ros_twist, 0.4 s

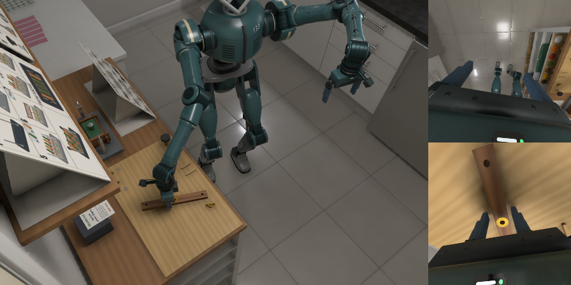R 547 -481 38, 0 0 -100, -99 14 0, 48. L 540 210 391, 0 0 -100, 0 -100 0, 110. Base. Camera 1265 -565 1403, -55 21 -81, 35 94 1

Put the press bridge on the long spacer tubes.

right_twist: {linear: {x: -0.002, y: 0.001, z: -0.027}, angular: {x: 0.00, y: 0.00, z: 0.00}}
right_gripper: {position: 0.048}
left_twist: {linear: {x: 0.000, y: 0.000, z: 0.000}, angular: {x: 0.00, y: 0.00, z: 0.00}}
left_gripper: {position: 0.110}
cmd_vel: {linear: {x: 0.000, y: 0.000}, angular: {z: 0.000}}
